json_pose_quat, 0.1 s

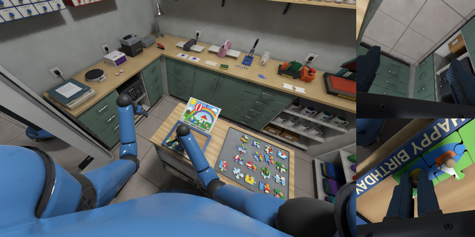R 433 11 39, 0 0 -100, 77 64 0, 12. L 590 324 168, 35 -1 -94, 3 100 0, 94. Base. Camera 103 7 822, 59 6 -81, 9 -100 0
{"right": {"position": [0.433, 0.011, 0.039], "rotation": [0.001, -0.424, -0.906, 0.001], "gripper": 0.012}, "left": {"position": [0.590, 0.324, 0.168], "rotation": [0.176, 0.014, 0.984, -0.001], "gripper": 0.094}, "base": [0.000, 0.000, 0.000]}

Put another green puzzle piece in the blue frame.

{"right": {"rotation": [0.001, -0.424, -0.906, 0.000], "gripper": 0.027}}
